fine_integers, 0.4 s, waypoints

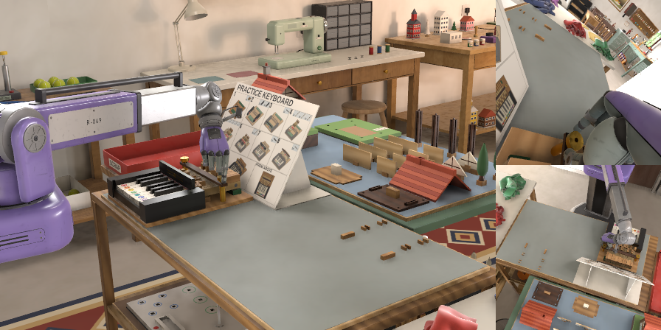R 620 255 96, 0 0 -100, -26 -97 0, 8, tips 14 27 121, 16 68 123, 7 33 70, -7 29 65, -17 31 57. Base. Camera -86 -1384 714, 41 86 -31, 90 -44 -4
61967,25507,9577,31134,-4154,33,782,1435,2742,12125,1620,6762,12301,663,3286,7048,-746,2888,6464,-1741,3094,5669,0,0,0

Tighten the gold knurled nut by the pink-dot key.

61934,25509,9572,31133,-4146,24,1456,1435,2342,12225,1520,7162,12301,666,3375,7962,-834,3048,7270,-1762,3137,6557,-2,-5,-1
